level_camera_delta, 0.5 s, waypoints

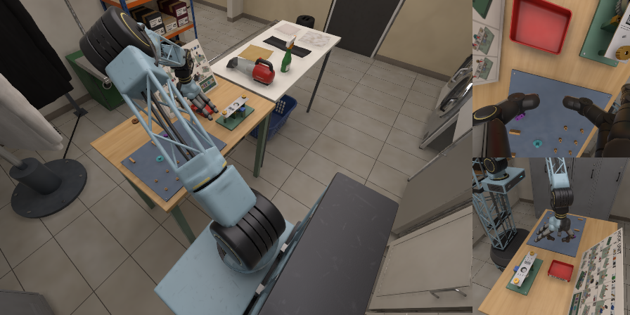R -228 752 862, 4 100 -2, 90 -4 -43, 39, tips 0 -32 158, 30 124 157, 0 30 160, -30 124 157. Base. Camera 862, 0 81 59, 100 0 0

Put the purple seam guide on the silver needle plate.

R374526428500433503499t500501500i500499500m500499500r500500500 B500500500
